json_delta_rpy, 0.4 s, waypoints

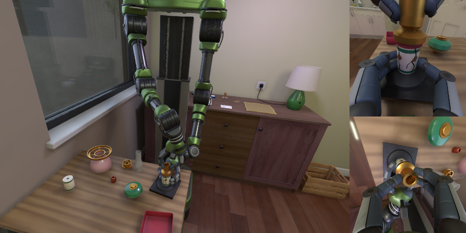R 551 87 887, 1 -28 -96, 2 -96 28, 22, tips 0 -19 143, 12 20 146, -12 20 145. L 547 83 801, 97 -18 -16, -18 -98 -1, 33, tips 0 24 144, 12 -26 146, -12 -25 146. Base. Camera 1175 178 1420, -91 -11 -41, -14 99 6

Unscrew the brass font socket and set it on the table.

{"right": {"position": {"x": -0.6, "y": -1.8, "z": 0.4}, "rotation": {"roll": -0.3, "pitch": 0.4, "yaw": 51.5}, "grip": 0.06, "thumb": {"thumb_x": 0.0, "thumb_y": 32.7, "thumb_z": -17.8}, "index": {"index_x": 0.0, "index_y": -28.9, "index_z": -13.0}, "middle": {"middle_x": 0.0, "middle_y": -28.0, "middle_z": -12.0}}, "left": {"position": {"x": -2.0, "y": 1.0, "z": -8.5}, "rotation": {"roll": -0.1, "pitch": 1.1, "yaw": 0.2}, "grip": 0.14, "thumb": {"thumb_x": 0.0, "thumb_y": -22.7, "thumb_z": -8.6}, "index": {"index_x": 0.0, "index_y": 20.6, "index_z": -6.1}, "middle": {"middle_x": 0.0, "middle_y": 20.4, "middle_z": -6.5}}}
